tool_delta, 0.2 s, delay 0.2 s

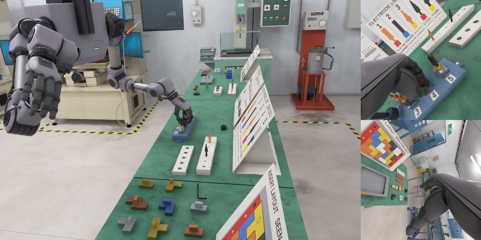R -350 222 646, -28 82 -50, 69 -19 -70, 96, tips 15 -12 123, 26 105 124, 5 106 125, -16 106 122, -40 102 103. L -18 600 1448, 0 100 0, -91 0 40, 25, tips 16 -28 124, 22 -68 125, 5 -68 125, -11 -40 61, -27 -37 55. Base. Camera 666, -2 38 93, 100 6 0

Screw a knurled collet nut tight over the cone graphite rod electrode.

R500500500 L499500500500500597485t501484495i499507498m500508497r500498496l500499498 B500500500
